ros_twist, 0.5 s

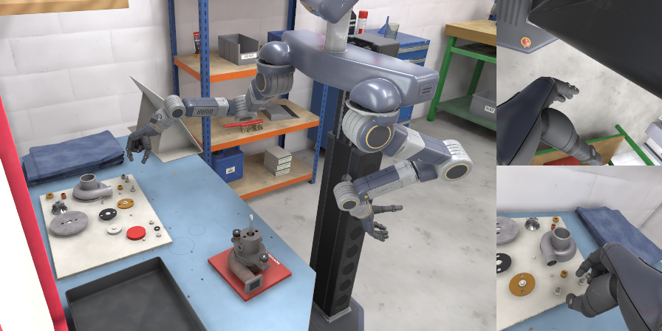R 492 -458 136, 26 20 -94, 71 -70 4, 18, tips 15 24 124, 15 70 125, 7 43 74, -10 40 66, -21 39 60. L -148 184 60, -91 39 -14, -2 29 96, 96, tips 15 12 123, 21 -106 124, 4 -106 125, -13 -107 122, -28 -104 102. Base. Camera 825 841 869, -46 -73 -50, -86 51 3

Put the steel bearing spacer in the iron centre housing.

right_twist: {linear: {x: 0.046, y: -0.185, z: -0.119}, angular: {x: 0.00, y: 0.01, z: -0.12}}
right_gripper: {position: 0.018}
right_thumb: {thumb_x: 0.000, thumb_y: 0.000, thumb_z: 0.000}
right_index: {index_x: 0.000, index_y: 0.000, index_z: 0.000}
right_middle: {middle_x: 0.000, middle_y: 0.000, middle_z: 0.000}
right_ring: {ring_x: 0.000, ring_y: 0.000, ring_z: 0.000}
right_little: {little_x: 0.000, little_y: 0.000, little_z: 0.000}
left_twist: {linear: {x: 0.000, y: 0.000, z: 0.000}, angular: {x: 0.00, y: 0.00, z: 0.00}}
left_gripper: {position: 0.096}
left_thumb: {thumb_x: 0.000, thumb_y: 0.000, thumb_z: 0.000}
left_index: {index_x: 0.000, index_y: 0.000, index_z: 0.000}
left_middle: {middle_x: 0.000, middle_y: 0.000, middle_z: 0.000}
left_ring: {ring_x: 0.000, ring_y: 0.000, ring_z: 0.000}
left_little: {little_x: 0.000, little_y: 0.000, little_z: 0.000}
cmd_vel: {linear: {x: 0.000, y: 0.000}, angular: {z: 0.000}}
